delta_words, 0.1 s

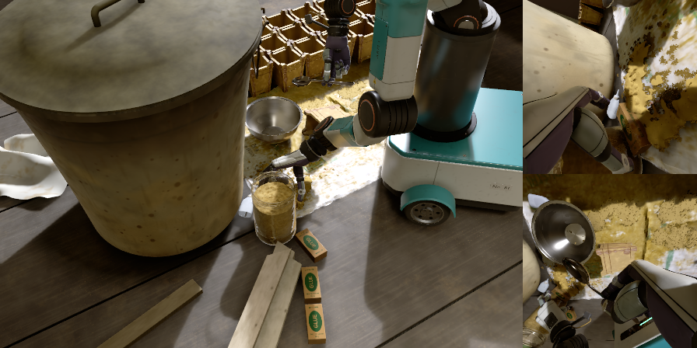R 148 978 1298, -24 30 -92, 16 95 27, 0, tips 15 41 121, 24 53 121, 6 55 122, -8 29 64, -17 31 56. L 3 1139 1012, -22 82 -53, 92 0 -38, 93, tips 15 10 122, 24 -103 119, 7 -105 122, -9 -31 78, -18 -32 70. Camera 1204, -3 72 69, 100 4 0

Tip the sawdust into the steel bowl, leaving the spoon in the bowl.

R right 0 tipaway 0t501512495i499494497m500496498r500500499l500500501 L near 1 tipaway 0t500500500i500499500m500500500r500500499l500500500
